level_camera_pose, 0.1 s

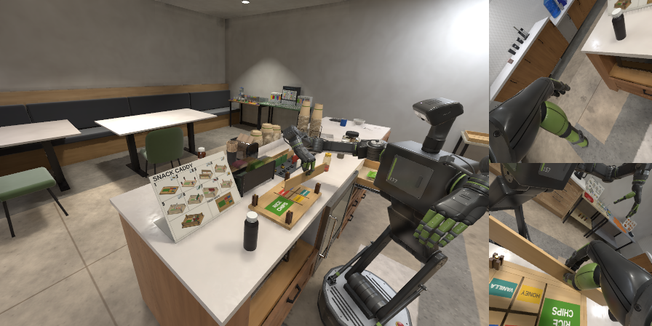R 341 482 936, 7 100 -7, 63 -9 -77, 1, tips 15 39 125, 24 55 126, 6 55 126, -10 43 56, -22 41 51. L 530 386 419, 0 100 -1, 95 0 31, 96, tips 15 12 123, 21 -106 124, 4 -106 125, -13 -107 122, -28 -104 102. Base. Camera 888, 2 43 90, 100 -4 0
R585621484507600493563491423001t500500500i500500500m500500500r500500500l500500500 L632597355500600499595500531096t500500500i500500500m500500500r500500500l500500500 B500500500

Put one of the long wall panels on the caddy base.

R586626476508599493574489433000t502517494i499492497m499493496r500499499 L632596355
